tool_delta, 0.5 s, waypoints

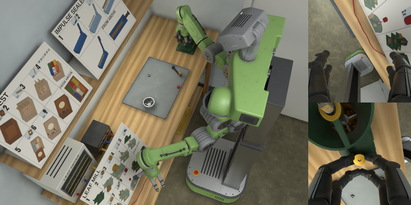R 80 1451 1337, -1 100 0, 72 0 -70, 18, tips 19 -17 145, 18 17 145, -18 6 142, -18 -4 142. L -123 1431 434, 0 100 0, -55 0 83, 126, tips 18 74 147, 18 -74 147, -18 -74 147, -18 74 147. Base. Camera 1580, -7 85 52, 100 8 0

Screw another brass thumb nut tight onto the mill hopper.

R499496500500499530485t500522490i500467483m500480488r500520488 L502500501500500500500 B500500500
